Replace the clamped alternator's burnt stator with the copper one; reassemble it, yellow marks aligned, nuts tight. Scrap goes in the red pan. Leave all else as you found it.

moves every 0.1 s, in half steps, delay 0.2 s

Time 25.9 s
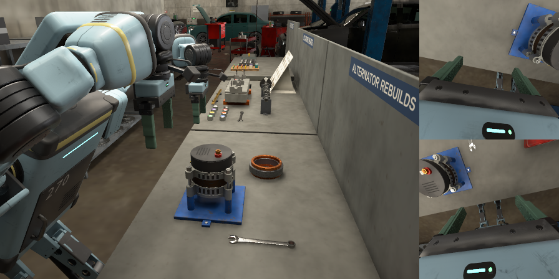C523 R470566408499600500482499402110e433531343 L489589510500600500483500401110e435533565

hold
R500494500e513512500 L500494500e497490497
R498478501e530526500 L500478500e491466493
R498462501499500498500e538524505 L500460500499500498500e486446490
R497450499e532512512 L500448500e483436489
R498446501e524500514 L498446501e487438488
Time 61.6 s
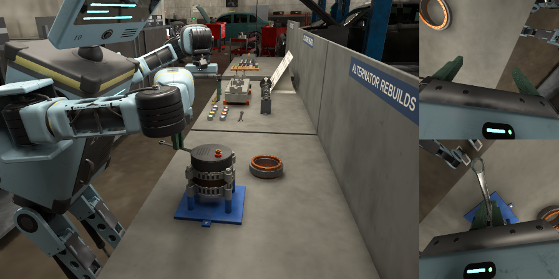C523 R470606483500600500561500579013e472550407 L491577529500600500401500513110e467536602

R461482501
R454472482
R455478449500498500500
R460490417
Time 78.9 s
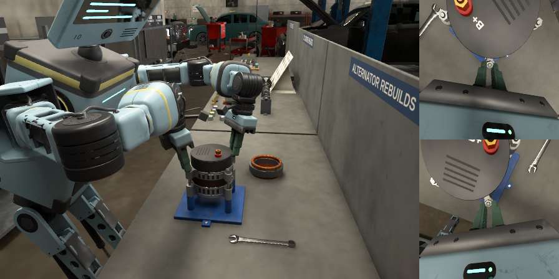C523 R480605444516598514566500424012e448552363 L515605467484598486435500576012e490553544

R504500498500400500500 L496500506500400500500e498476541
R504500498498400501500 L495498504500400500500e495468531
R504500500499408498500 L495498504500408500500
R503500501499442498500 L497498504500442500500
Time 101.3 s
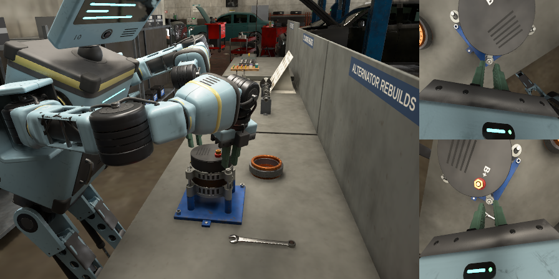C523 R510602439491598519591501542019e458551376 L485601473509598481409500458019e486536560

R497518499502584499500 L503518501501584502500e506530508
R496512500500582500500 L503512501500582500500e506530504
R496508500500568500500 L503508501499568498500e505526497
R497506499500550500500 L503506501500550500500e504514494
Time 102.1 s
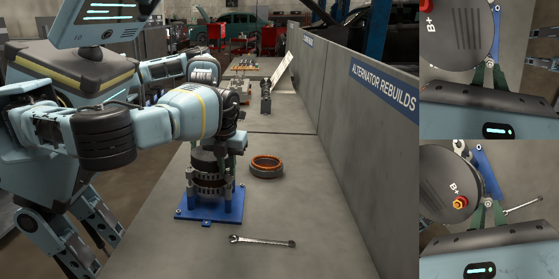C523 R509606438508598519592500461015e453549370 L486606473492598481408500539015e488545561

hold
R502500499500494500500 L498500501500494500500
R504500500500462500500 L497500499500462500500e495474503
R504500500500426500500e512528510 L496498500500426500500
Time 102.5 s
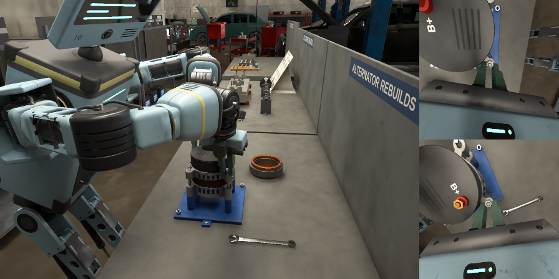C523 R509606438508598519593500462014e453550370 L486606473492598481407500537014e488545561

R506500499500408500500 L496498500500410500500
R505500502500404500500 L495498498500406500500
R505500502499404498500 L495498498500404500500
R505500502499404498500 L495498498500404500500e493466472
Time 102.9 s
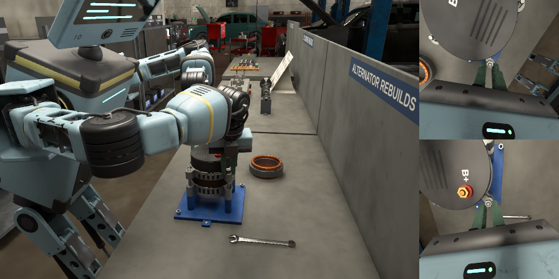C523 R510606438495598520597500523014e457554373 L485606473505598480403500477014e487537560

R504500505499400498500e525494537 L496498495500402500500
R504500505499398498500 L496498495500400500500
R504500505500398500500e521492539 L497498495498398501500
R503500505500396500500 L497498495498394501500
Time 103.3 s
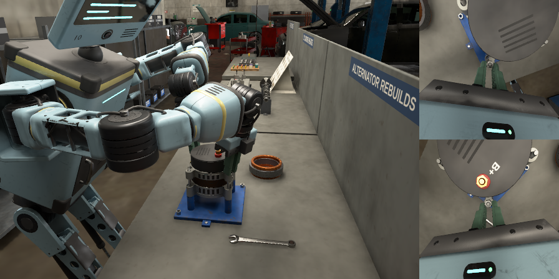C523 R511606439483598512556500583014e462555381 L484606473517598489443500418014e485531553

R503500505499404498500 L497498495497402499500e491480453
R502500504500440500500 L498498496499440498500
R500500500500490500510 L499498498500490500510
R501500497500546500505e489496483 L500498500498548501505
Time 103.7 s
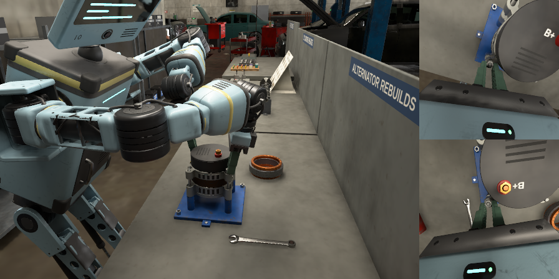C523 R511606440479598499496500600014e466554388 L484606472521598501504501400014e484527544

R500500496502588499500 L500498504498588501500
R498500496500604500500 L501500506500604500500e507518550
R498500496500606500500 L503502505500604500500
R498500496500602500500e474496459 L504500505500602500500
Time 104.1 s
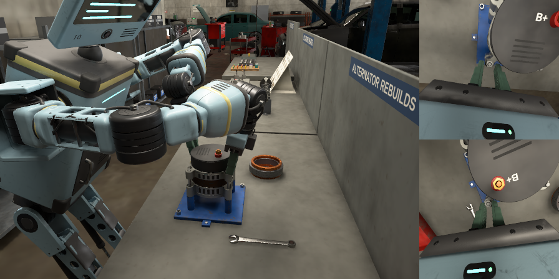C523 R511606439482598510546500589014e463554382 L484605472518598490453500412021e485530551

R496500495500598500500 L504500503500600500500
R495498498500598500500 L505500502502598499500
R495500498501596502500e476492469 L505502502502596499500
R496500497502596499500 L504502500500594500500e511558514
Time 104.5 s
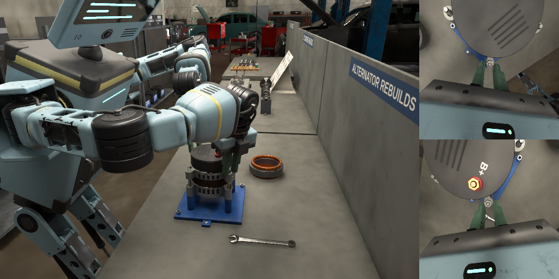C523 R510606439495598520597500525019e458554374 L485605473505598480403500475019e487537560

R496500500500598500500 L504502500500598500500e515584508
R496502502501582502500 L504502500500582500500e513580498
R498498501501544502500 L503500501500546500500
R500500500500498500481 L498500501502500499481
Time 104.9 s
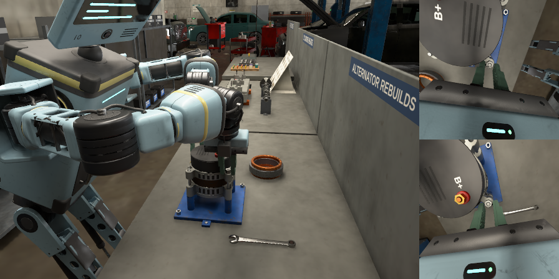C523 R509606438507598519594500467019e454551370 L486606473493598480406500533019e489551561

R502498499500448500500 L497498499501448497500
R504500500500416500500e513526514 L496500500499414498500
R506500499500402500500 L495500498498402501500
R505500502500402500500 L495500498498402501500
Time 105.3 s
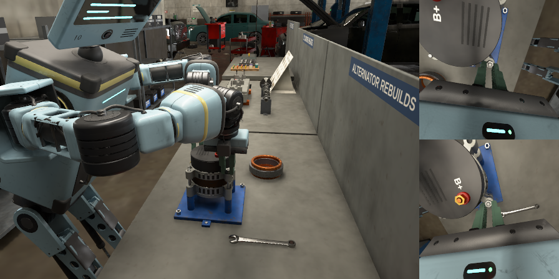C523 R509606438499598521600500504012e455554371 L486606473501598479400500496014e489551562

R505500502499402498500 L495500498500402500500
R505500502499402498500 L495500498500402500500
R504500505500400500500e525490537 L496500495500400500500e499478465
R504500505499398498500 L496498495500398500500
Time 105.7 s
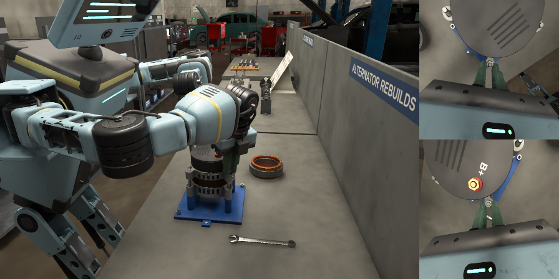C523 R510606439487598516578500563012e460557378 L485606473513598484422500437014e489547558

R503500505499396498500e520490537 L497498495498396501500
R503500505500394500500 L497498495498394501500
R502500504500420500500 L498498496499420498500
R501500502502464499510 L499498498499464498510
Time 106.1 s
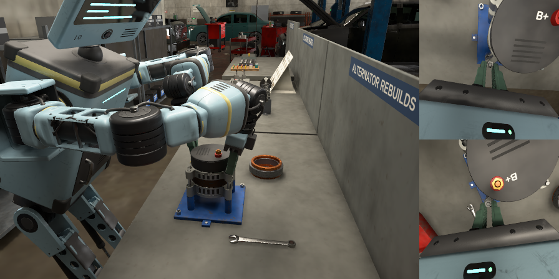C523 R511606440479598500503500600012e465554386 L484606472521598500497501400014e489544549

R500500500502520499507 L500498500500520500505e500498509
R501500497500572500500e486498476 L501500502498570501500
R500500496500600500500 L502502504500598500500
R497500495500604500500 L503500505500606500500e500512551
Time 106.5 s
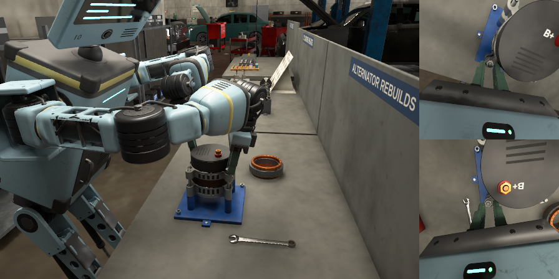C523 R511606439480598506529500596019e465555386 L484605472520598494472500404019e489544550

R496500495500602500500 L503500505501604502500
R496500495500600500500e474496459 L504500505500600500500
R496500497502600499500 L504502503500598500500
R496500497502598499500 L504500503500598500500
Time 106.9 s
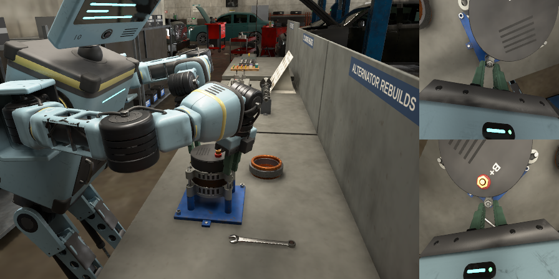C523 R510606438490598518587500550019e460555377 L485606473510598482413500451019e489547559

R495500498501598502500e477490471 L504498500500598500500e499514512
R496500500501598502500 L506500499502598499500
R496500502500594500500 L506500499500596500500
R496502500501562502500 L502502499500564500500
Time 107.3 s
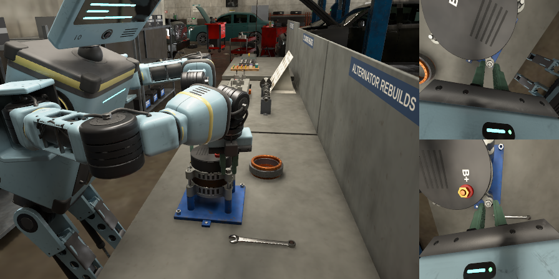C523 R509606438505598520598499479019e455553371 L486605473495598480402500521019e489551562

R500500500501520502481 L500500500499518498482
R503498501500468500500e505498506 L498500501499466498500
R504500500500426500500 L496500502500426500500e497480508
R504500500500404500500 L496500500500406500500
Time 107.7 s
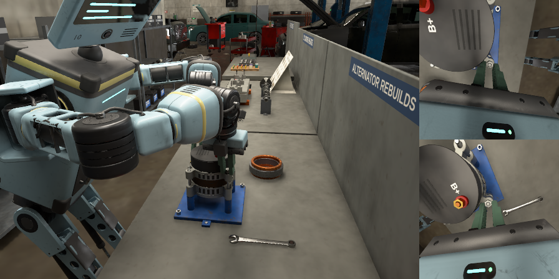C523 R509606438504598520598500479012e454553370 L486605473496598479402500521012e489553562

R505500502499402498500 L496500500500402500500
R505500502499400498500 L496500500500400500500e499476485
R505500502500402500500 L495500498501402502500
R504500505499402498500 L495500498501400502500
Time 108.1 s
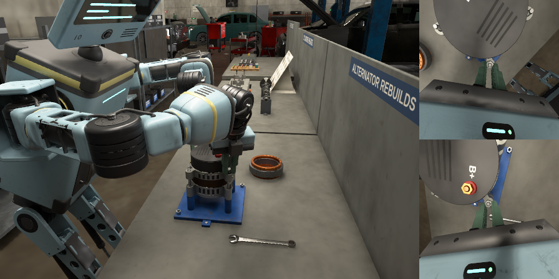C523 R510606438491598519591500541012e458555375 L485605473509598481409500459012e489548560

R504500505499400498500 L496500495500398500500e500480460
R503500505500396500500 L496500495500396500500
R503500505500394500500e521494539 L497500495498396501500
R503498505500406500500 L497500495498406501500e498488459
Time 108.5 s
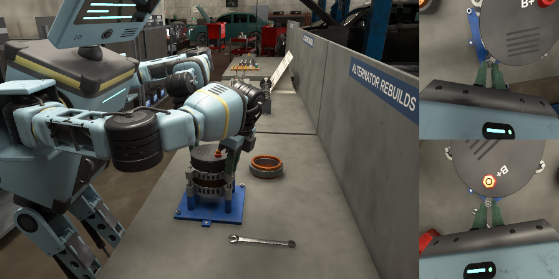C523 R511606439480598508538500592012e464556384 L485605472519598493462501407012e489544552

R502498504502446499500 L498500496498446501500
R501498502501482497510 L497500499498482501510
R501498502501498497507 L497498499500498500507
hold
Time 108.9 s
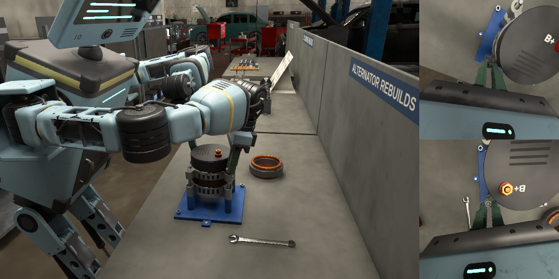C523 R511606440480598499494500600018e466555388 L484605472520598502505500400022e489542546

hold
hold
hold
R498502496499546503500 L501502502498544501500
R499504494499590503500 L502502504498588501500
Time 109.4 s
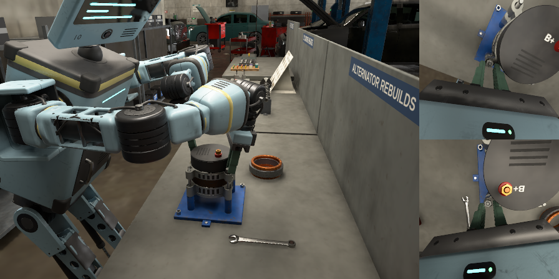C523 R511606440480598499495500600019e466555388 L484605472521598502505501400019e489542546

R499502494500606500500e479504461 L503502505499606498500e500512551
R497500495500602500500 L504500505499604498500
R496500495500600500500 L504500503500602500500
R496502497500600500500e474498461 L504502503500600500500
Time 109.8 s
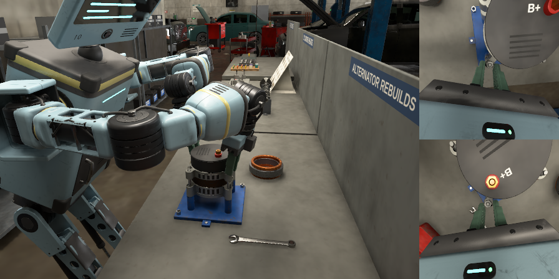C523 R511606439484598512561500579019e462556381 L485605472517598487439500421019e489545556

R496500497500600500500 L504500503502598499500
R495498498500600500500 L504498503502598499500e500514518
R495500498500598500500e477490471 L504500500500598500500
R496500500500598500500 L506502499500600500500
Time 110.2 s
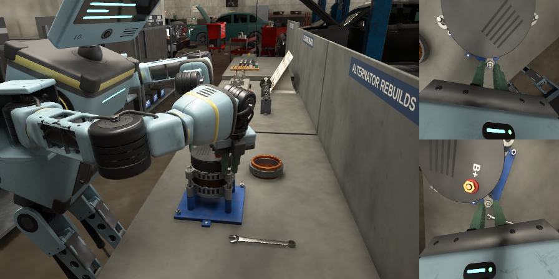C523 R509606438499598520600500507019e457556373 L486605473502598479400500492019e489549562

R496500502502582499500 L504500500500584500500
R498502501503544501500 L502500499500546500500
R500500500501498502481 L500500500499498498481
R503500501498450501500e509500509 L497500499499448498500e496482506
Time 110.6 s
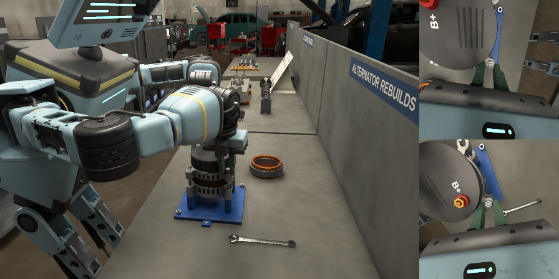C523 R509606438508598519592500462019e454554369 L486605473491598480408500539019e489553561

R504500500498416501500 L496500502500414500500
R504500500500402500500 L496500500500402500500
R504500500500400500500e523504529 L496500500500402500500
R504500503500402500500 L497500499501402502500
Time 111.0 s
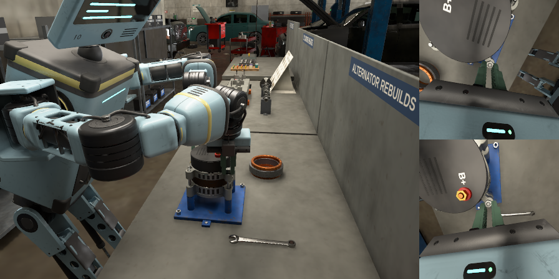C523 R510606438495598520598500522012e456556373 L485605473505598479402500478012e489550562

R504500503500402500500 L496498497501400502500e500474473
R504500503500400500500 L496498497500400500500
R503500505500398500500e524498540 L497498495498400501500
R503500505500396500500 L497498495498396501500
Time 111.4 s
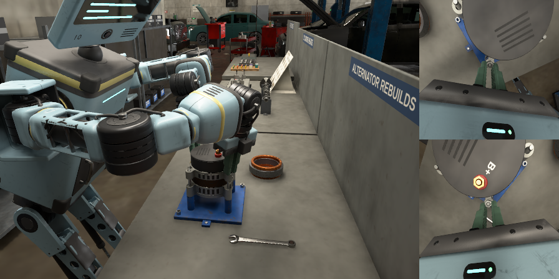C523 R511606439484598513564500576012e462556380 L485605473516598487436500423012e489545556

R501500506500394500500 L497498495498394501500e498486450
R500498504500420500500 L497498495498420501500
R499500503500464500510 L498498496498464501510
R500500500500520500507e495494494 L500498500498520501507
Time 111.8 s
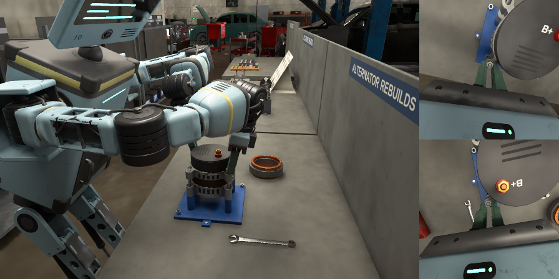C523 R511606440479598499498500600012e466556388 L484605472521598500501500400012e489542547

R498500496500572500500 L501498502500572500500
R497498495500600500500 L502498504499598498500
R497502495502604499500e478502460 L502498504500604500500e501512548
R497500495502602499500 L502498504500602500500
